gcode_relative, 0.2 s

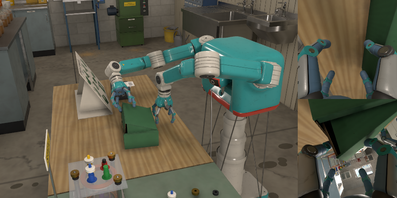R 617 -20 136, -6 79 -61, -40 54 74, 80, tips 0 -46 123, 52 0 123, 0 47 124, -48 0 123. L 438 34 62, 2 -7 -100, 83 56 -2, 89, tips 0 51 123, 52 0 123, 0 -51 123, -52 0 123. Base. Camera 875 1257 777, -26 -87 -43, -95 30 -3

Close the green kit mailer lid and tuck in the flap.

T1 G91 G1 X2.6 Y-0.9 Z-2.2 A-2.0 B-11.0 C0.1 S80.9
T1 M100 (thumb) 0.0 -1.9 0.6
T1 M100 (index) -0.9 0.0 -0.3
T2 G91 G1 X0.0 Y0.0 Z0.0 A0.0 B0.0 C0.0 S89.6
